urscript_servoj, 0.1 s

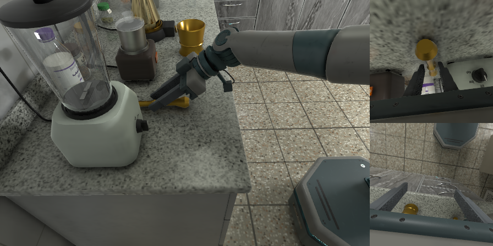R joints 110 45 -92 109 -73 97 -116, 555 -238 270, 0 0 -100, 0 100 0, 128. L joints 81 -1 -106 48 -141 48 -100, 931 -23 24, 79 1 -62, -1 100 0, 37. Torso joints 754. Camera 819 467 459, 4 -68 -73, -100 -1 -5
servoj([1.9280, 0.7926, -1.6121, 1.8961, -1.2671, 1.6900, -2.0248]) # right
rq_move(0) # right
servoj([1.4071, -0.0161, -1.8524, 0.8390, -2.4645, 0.8330, -1.7456]) # left
rq_move(182) # left
set_torso([0.754])

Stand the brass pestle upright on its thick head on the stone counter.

servoj([1.3956, -0.0292, -1.8551, 0.8052, -2.4671, 0.8146, -1.7510]) # left
